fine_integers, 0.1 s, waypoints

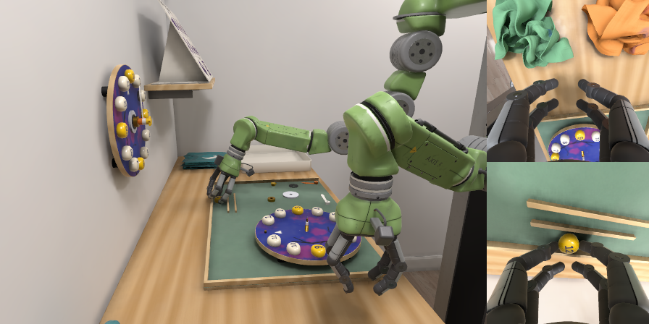R 687 -256 32, 47 10 -88, -22 98 0, 28, tips 19 -20 146, 18 24 146, -18 13 144, -18 -13 144. L 431 339 123, 0 0 -100, 98 -18 0, 29, tips 19 23 147, 18 -23 146, -18 -23 146, -18 22 146. Base. Camera 643 784 463, -5 -96 -29, -100 6 -2
68681,-25642,3160,-2856,26279,745,2764,1853,-2012,14583,1842,2352,14617,-1842,1342,14393,-1842,-1314,14399,43132,33880,12261,24089,20135,-49,2934,1858,2275,14658,1842,-2259,14643,-1842,-2280,14648,-1842,2232,14643,0,0,0

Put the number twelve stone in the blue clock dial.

68609,-25770,2931,-2701,26327,703,1303,1853,-1283,14375,1842,1095,14301,-1842,1020,14353,-1842,-991,14359,43182,33895,12234,24179,20029,-27,2922,1858,2218,14647,1842,-2203,14625,-1842,-2220,14623,-1842,2219,14635,-53,-31,-2
